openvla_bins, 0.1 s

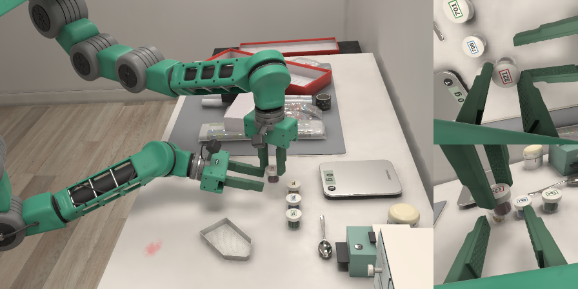R 107 82 1138, 98 20 -2, -12 52 -84, 46. L 129 61 1126, 10 85 52, -78 -25 57, 34. Camera 1474, -10 -85 -52

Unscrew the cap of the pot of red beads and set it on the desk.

128 128 128 128 128 128 113 121 128 129 128 128 128 0
